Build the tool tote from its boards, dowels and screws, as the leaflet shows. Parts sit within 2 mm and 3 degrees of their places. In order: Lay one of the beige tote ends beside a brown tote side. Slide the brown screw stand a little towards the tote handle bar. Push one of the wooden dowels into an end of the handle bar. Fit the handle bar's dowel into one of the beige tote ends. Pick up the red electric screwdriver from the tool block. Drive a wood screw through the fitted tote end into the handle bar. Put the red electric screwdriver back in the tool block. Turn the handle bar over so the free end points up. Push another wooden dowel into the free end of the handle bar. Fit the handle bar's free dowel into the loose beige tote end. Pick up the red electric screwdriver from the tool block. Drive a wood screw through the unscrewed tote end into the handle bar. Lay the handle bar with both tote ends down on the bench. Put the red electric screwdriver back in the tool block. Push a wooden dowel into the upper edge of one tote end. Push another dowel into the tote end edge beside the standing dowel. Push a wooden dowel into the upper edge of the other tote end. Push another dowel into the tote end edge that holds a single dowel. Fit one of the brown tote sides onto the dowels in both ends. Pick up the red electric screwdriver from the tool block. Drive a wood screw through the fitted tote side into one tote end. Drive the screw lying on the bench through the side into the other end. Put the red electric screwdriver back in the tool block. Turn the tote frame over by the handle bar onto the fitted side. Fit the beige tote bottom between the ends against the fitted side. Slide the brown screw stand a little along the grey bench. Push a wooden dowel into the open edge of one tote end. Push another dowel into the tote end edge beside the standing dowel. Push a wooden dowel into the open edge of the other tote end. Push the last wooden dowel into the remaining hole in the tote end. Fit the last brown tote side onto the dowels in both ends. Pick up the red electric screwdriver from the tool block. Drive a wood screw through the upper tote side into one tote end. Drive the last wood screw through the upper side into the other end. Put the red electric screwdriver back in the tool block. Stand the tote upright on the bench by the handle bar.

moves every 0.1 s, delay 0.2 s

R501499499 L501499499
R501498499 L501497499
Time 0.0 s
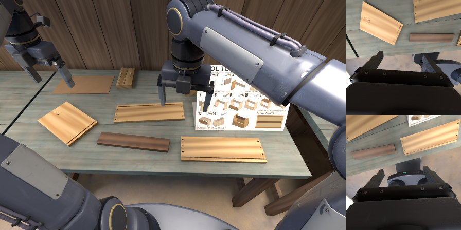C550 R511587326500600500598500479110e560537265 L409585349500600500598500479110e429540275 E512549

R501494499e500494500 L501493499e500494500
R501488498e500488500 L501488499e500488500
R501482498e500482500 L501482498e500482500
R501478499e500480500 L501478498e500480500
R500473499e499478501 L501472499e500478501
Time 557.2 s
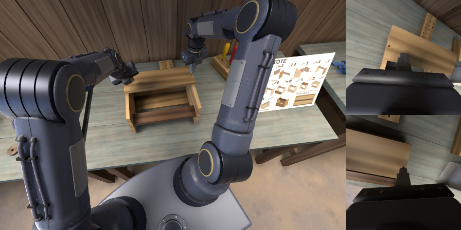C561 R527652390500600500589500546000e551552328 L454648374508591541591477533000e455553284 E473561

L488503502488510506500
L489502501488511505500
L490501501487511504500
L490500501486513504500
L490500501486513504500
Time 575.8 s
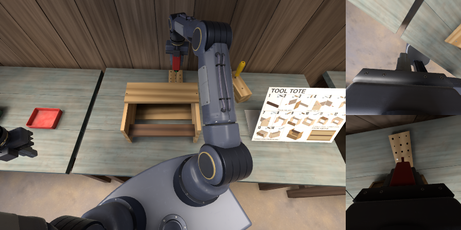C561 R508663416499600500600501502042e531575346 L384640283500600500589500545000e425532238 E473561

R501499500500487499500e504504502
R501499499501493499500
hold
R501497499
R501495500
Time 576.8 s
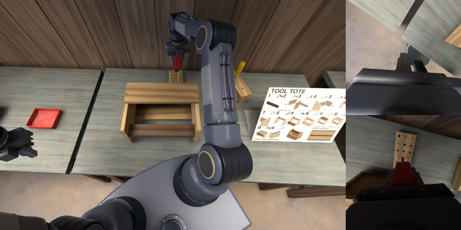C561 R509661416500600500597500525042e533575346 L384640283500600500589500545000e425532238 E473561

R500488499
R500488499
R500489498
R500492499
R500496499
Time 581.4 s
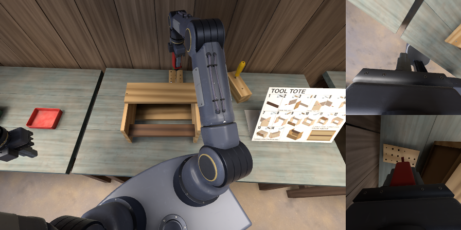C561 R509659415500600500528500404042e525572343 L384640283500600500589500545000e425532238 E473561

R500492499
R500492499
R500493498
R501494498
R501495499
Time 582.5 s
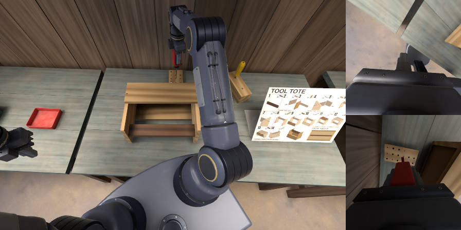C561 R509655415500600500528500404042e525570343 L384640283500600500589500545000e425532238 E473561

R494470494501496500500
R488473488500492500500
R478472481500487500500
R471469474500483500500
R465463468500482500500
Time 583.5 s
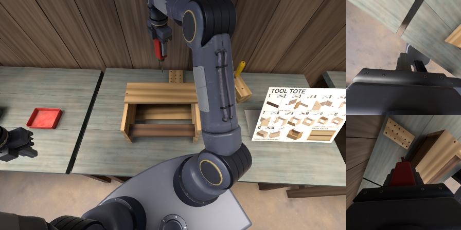C561 R486624396500600502564501423042e521550325 L385640283500600500589500545000e426532238 E473561

R474475476499488500500
R474478477500487500500
R468477471500485500500
R461477465500483500500
R462485466500483500500
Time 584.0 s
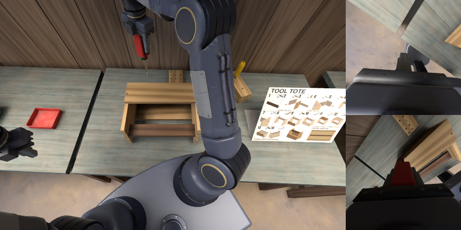C561 R470611382500600501581500442042e517546318 L384640283500600500589500545000e426532238 E473561

R468496471500483500500
R473506475500484500500
R478514479500486500500
R486517485500490500500
R494516493500495500500
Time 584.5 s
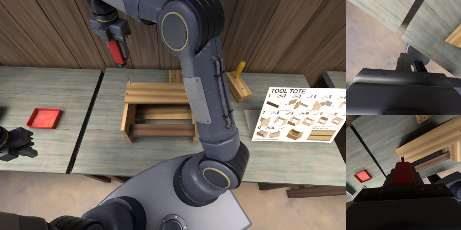C561 R451608366500600501595500469042e510545314 L385640283500600500589500545000e426532238 E473561

R498509497
hold
hold
hold
hold
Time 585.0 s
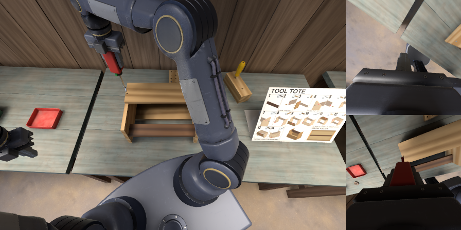C561 R448614363500600501597500476042e509546314 L385640283500600500589500545000e426532238 E473561

hold
hold
R502499500
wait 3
R501501499
R501505499
R502506499
R502504499
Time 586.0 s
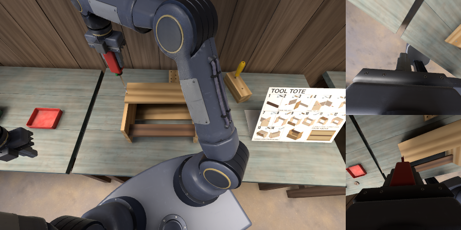C561 R448615364500600501597500476042e509546314 L385640283500600500589500545000e426532238 E473561

R501501499
hold
hold
hold
R501499499
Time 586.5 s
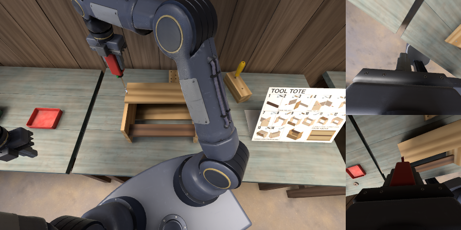C561 R448617364500600501597500476042e509546314 L385640283500600500589500545000e426532238 E473561

R501501500
R501503500
R502504499e502502504
R502504499
R501503499
R501502499
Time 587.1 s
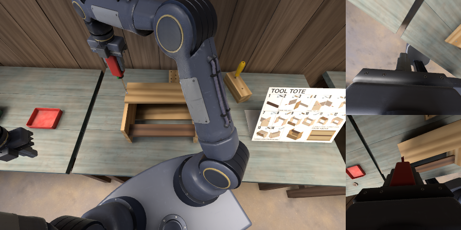C561 R449619364500600501597500476042e510546315 L385640283500600500589500545000e426532238 E473561

hold
R501499499
hold
hold
R501500499
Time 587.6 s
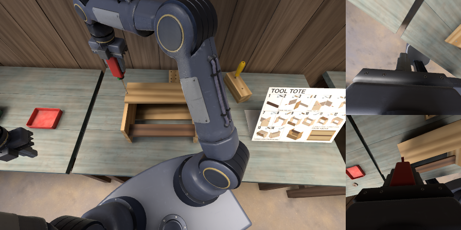C561 R448620364500600501597500476042e510547316 L385640283500600500589500545000e426532238 E473561

R501504499
R501508499
R501509500
R502511500
R502512500
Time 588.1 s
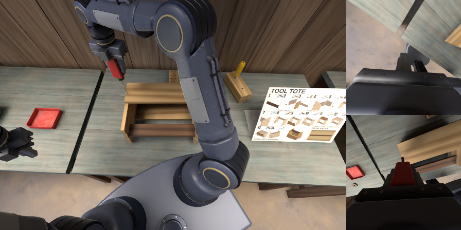C561 R448622364500600502597500476042e509547316 L384640284500600500589500545000e425532238 E473561

hold
hold
R502512500
hold
hold
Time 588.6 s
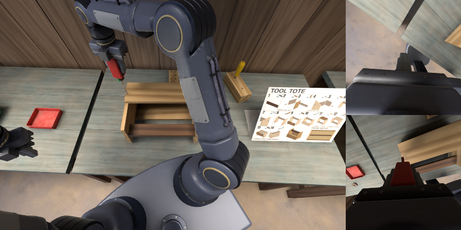C561 R448622364500600501597500476042e509547317 L384640284500600500589500545000e425532239 E473561

hold
hold
R502511500
L501499500
R502511500
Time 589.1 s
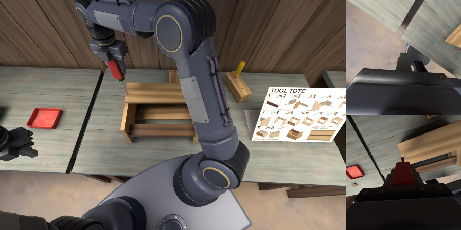C561 R448622364500600501597500477042e509547317 L384640284500600500589500545000e425532239 E473561

R502511500
R502511500
R502511500
R502511500
R502512500
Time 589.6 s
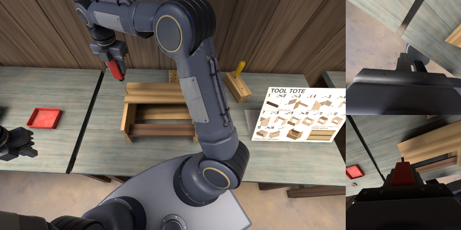C561 R448623364500600501597500477042e509547317 L384640284500600500589500545000e425532239 E473561

hold
hold
hold
R502511500
R502512500
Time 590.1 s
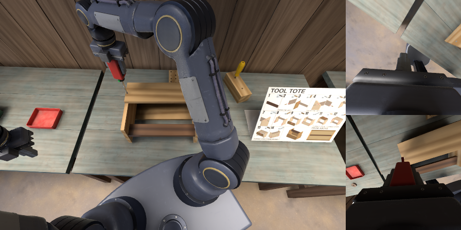C561 R448623364500600501597500477042e509548317 L384640284500600500589500545000e425532239 E473561

hold
hold
hold
R502512500
hold
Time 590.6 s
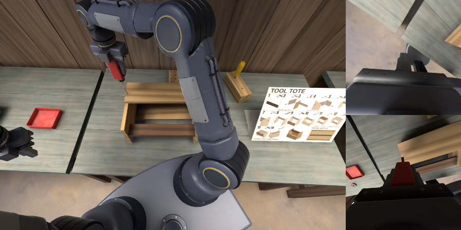C561 R448624364500600501597500477042e509548317 L384640284500600500589500545000e425532239 E473561

hold
hold
R502512500
hold
hold
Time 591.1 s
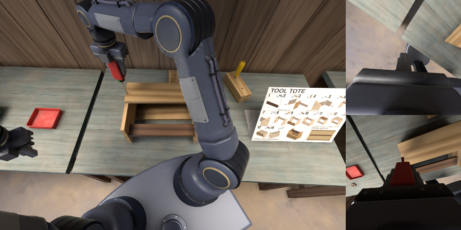C561 R448624364500600501597500477042e509548317 L384640284500600500589500545000e425532239 E473561

R502512500
hold
hold
R502512500
hold
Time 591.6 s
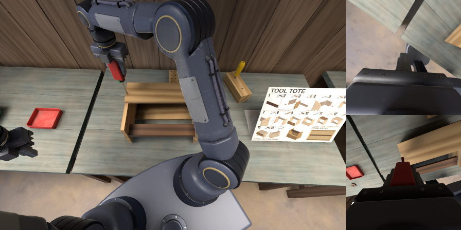C561 R448624364500600501597500477042e509548317 L384640284500600500589500545000e425532239 E473561

hold
R502512500
hold
hold
R502512500
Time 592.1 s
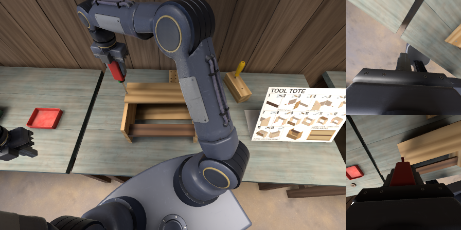C561 R448625364500600501597500477042e509548317 L384640284500600500589500545000e425532239 E473561

hold
hold
R502512500
hold
hold
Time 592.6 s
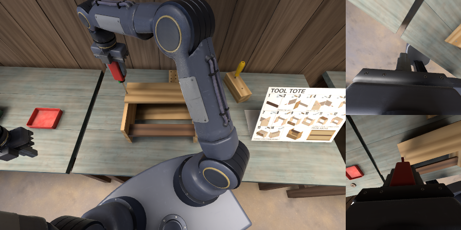C561 R448625364500600501597500477042e509548317 L384640284500600500589500545000e425532239 E473561

R502512500
hold
hold
R502512500
hold
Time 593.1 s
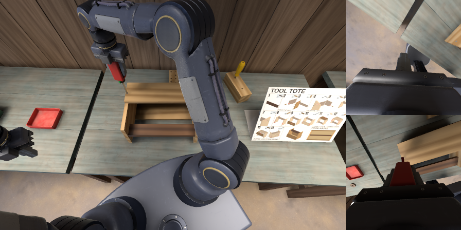C561 R448625364500600501597500477042e509548317 L384640284500600500589500545000e425532239 E473561

R502512500
hold
hold
R502512500
hold
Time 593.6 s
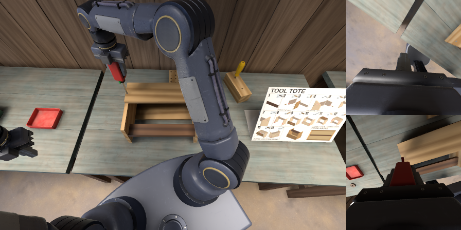C561 R448626364500600501597500478042e509548317 L384640284500600500589500545000e425532239 E473561

hold
hold
hold
hold
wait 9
R502501500
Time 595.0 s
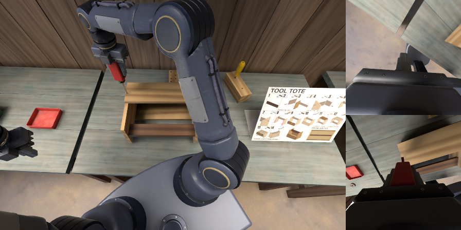C561 R448626364500600501597500478042e509548317 L384640284500600500589500545000e425532239 E473561

R502489500
R502475500
R503467500
R509472506
R517484515
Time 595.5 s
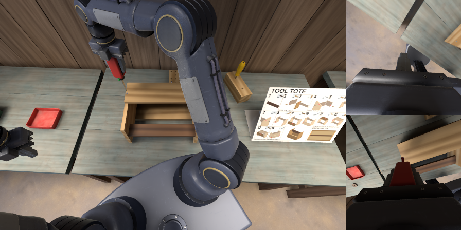C561 R449617364500600501597500476042e510546315 L385640283500600500589500545000e426532238 E473561

R528498527
R536506535
R542514539
R542518539
R539520536
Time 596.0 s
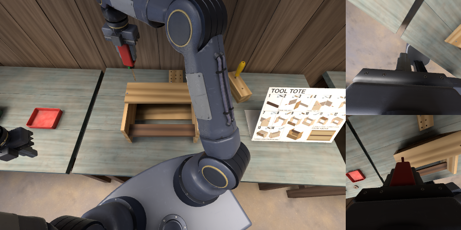C561 R461616377500600501597500476042e515547319 L385640283500600500589500545000e426532238 E473561

R534520532
R527519525
R525518522
R528522526
R532528531
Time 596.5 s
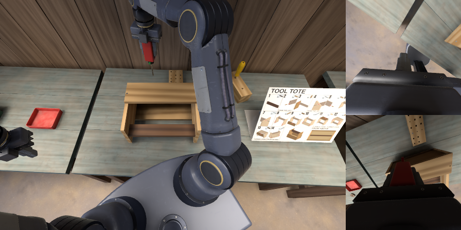C561 R481628395500600501597500476042e521554329 L385640283500600500589500545000e426532238 E473561

R536535534
R536538533
R531537528
R524533521
R513526512
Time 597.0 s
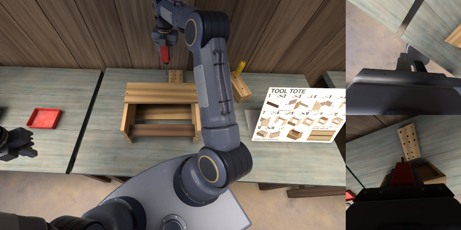C561 R498647412500600501597500476042e525568341 L384640283500600500589500545000e425532237 E473561

R505519504
R501509500
hold
R500498498
hold
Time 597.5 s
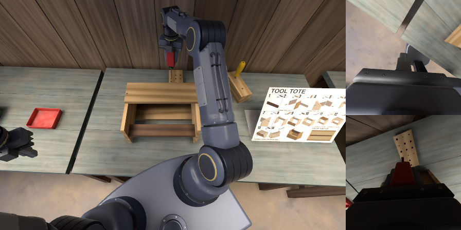C561 R501656416500600501597500476042e526573344 L385640283500600500589500545000e425532238 E473561

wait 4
R500498499
hold
R499498498
hold
R500498499
R501499499
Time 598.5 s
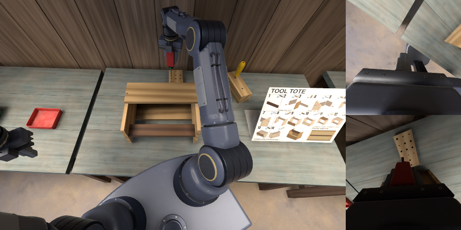C561 R501656415500600501597500476042e526573344 L385640283500600500589500545000e425532238 E473561

R500504498
R499509497
R499511497
R500509498
R500504498
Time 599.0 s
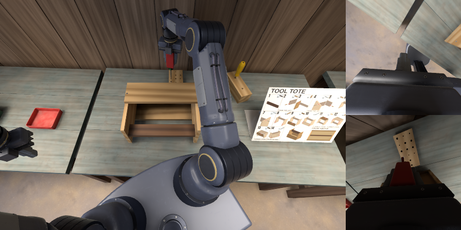C561 R501660415500600501597500476042e526574345 L385640283500600500589500545000e425532238 E473561

hold
hold
hold
R500501499
R500503499
R500504499
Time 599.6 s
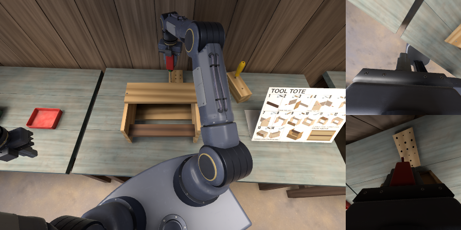C561 R500661415500600501597500476042e525575345 L385640283500600500589500545000e425532238 E473561

R500503499500499500500
R500502499500494500500
R500502499500487501500
R500501498500478501500
R500501498500471501500
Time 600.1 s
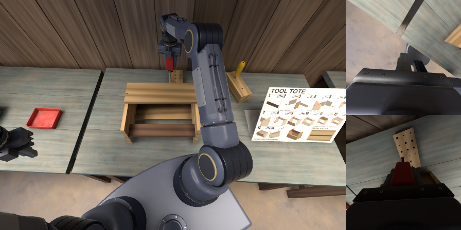C561 R500663415501600501598500482042e526576346 L385640283500600500589500545000e425532238 E473561

R500501498500465500500
R500501498499460500500
R500501498499458500500
R500501499500457501500
R500501499500457501500
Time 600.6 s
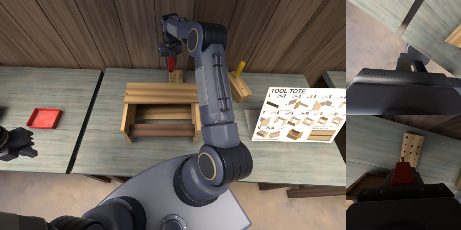C561 R500663415500600501594500533042e528576346 L384640283500600500589500545000e425532238 E473561

R500501499500460501500
R500501498500465500500
R500501498500471500500
R500501498500479500500
R500501498500486500500
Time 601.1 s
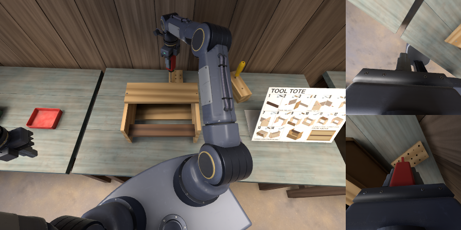C561 R500663415499600500544500590042e532578347 L384640283500600500589500545000e425532238 E473561

R500501498500493500500
hold
R500499499
R500496499
R500494499
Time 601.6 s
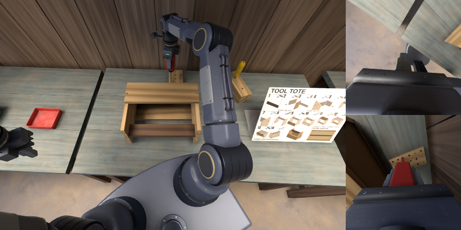C561 R500663415499600500528500596042e532578348 L384640283500600500589500545000e425532238 E473561

R500492498
R500490499
R500489499
R500488499
R500488499
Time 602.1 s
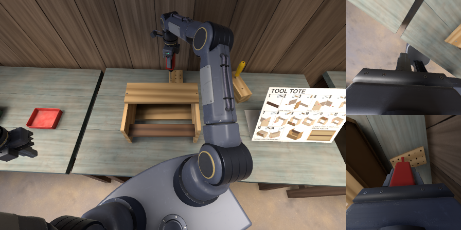C561 R500661415499600500528500596042e532577347 L385640283500600500589500545000e425532238 E473561

R500488499
R501489499
R501492499
hold
hold
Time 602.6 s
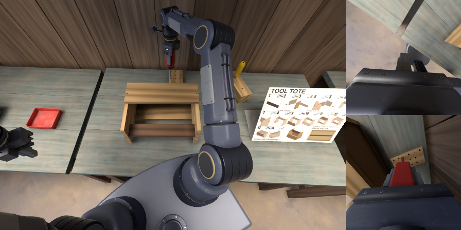C561 R500656415499600500528500596042e532575346 L385640283500600500589500545000e425532238 E473561

hold
hold
R500486498
R501473497
R503462493
R506459487500501500500
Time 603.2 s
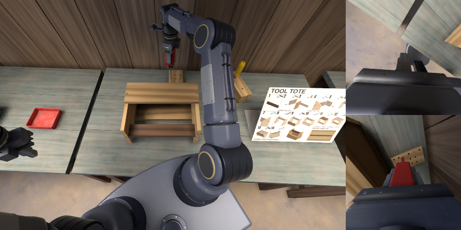C561 R500650415499600500528500596042e533573345 L385640283500600500589500545000e425532237 E473561

R510451479500503500500
R514446473500505500500e519466476
R517444468500506500500
R519449467500506500500
R518461468499506500500
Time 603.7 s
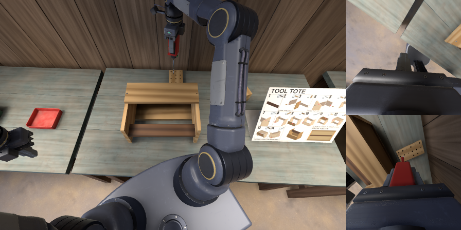C561 R506625404499600501534500594042e541556333 L385640283500600500589500545000e425532238 E473561

R518472470499506500500
R519482469499506500500
R523487463500506500500
R529492455500506500500
R534494450500506500500
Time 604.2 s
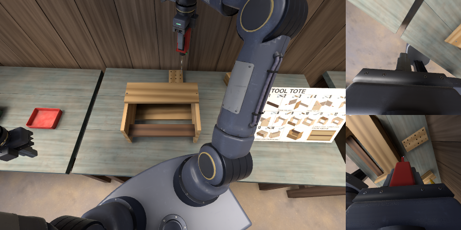C561 R516612387499600501544500590042e551542316 L384640283500600500589500545000e425532238 E473561

R534497449500505500500
R528500457499504500500
R518505472
R510509485
R503507494500500500500
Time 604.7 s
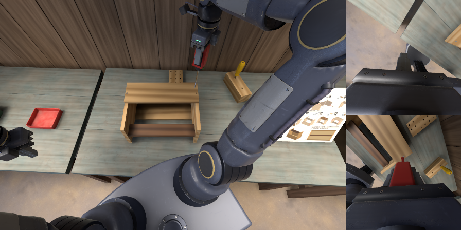C561 R531612365499600501551500586042e561534294 L384640284500600500589500545000e425532239 E473561

R501501498
hold
hold
hold
R500502499
R500505499
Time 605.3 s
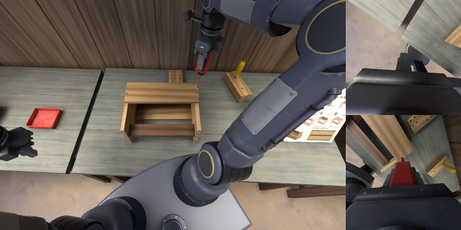C561 R532614363499600501551500586042e561534293 L384640284500600500589500545000e425532238 E473561

R501505499
R501503499
R500501499
R500500499
hold
